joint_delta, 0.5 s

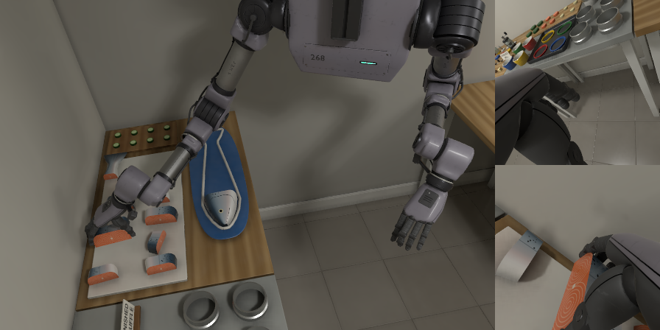R joints 6 28 71 -5 -58 63, 459 -578 85, 0 0 -100, 52 -86 0, 96, tips 15 -3 125, 27 116 117, 5 115 119, -17 112 119, -41 107 99. L joints -45 5 139 19 -60 -26, 220 235 150, 0 0 -100, -90 44 0, 96, tips 15 12 123, 26 -105 124, 5 -106 125, -16 -106 122, -40 -102 103. Torso joints 710. Base. Camera 972 129 1027, -66 -31 -68, -36 93 -8

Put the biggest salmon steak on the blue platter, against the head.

R313505749476404591493t501512502i500494502m500494501r500500500l500500500 L500499500500500499500 B500500500
